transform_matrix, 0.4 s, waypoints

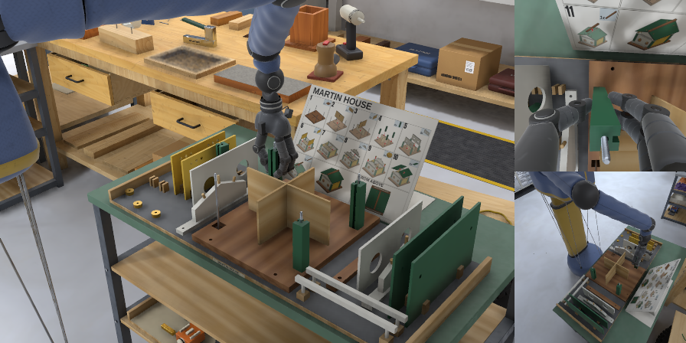R 835 -107 107, 0 -5 -100, 7 -100 5, 21, tips 0 -22 176, 15 22 178, -15 22 177. Base. Camera -246 -1243 968, 58 65 -49, 73 -68 -3
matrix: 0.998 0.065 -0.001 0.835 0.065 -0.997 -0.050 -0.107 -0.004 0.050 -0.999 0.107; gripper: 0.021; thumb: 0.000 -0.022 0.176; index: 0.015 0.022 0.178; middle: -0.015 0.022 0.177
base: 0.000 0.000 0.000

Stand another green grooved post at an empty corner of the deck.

matrix: 0.998 0.066 -0.004 0.835 0.066 -0.996 -0.055 -0.106 -0.007 0.054 -0.999 0.106; gripper: 0.006; thumb: 0.000 0.008 0.163; index: 0.015 -0.003 0.168; middle: -0.015 -0.002 0.167
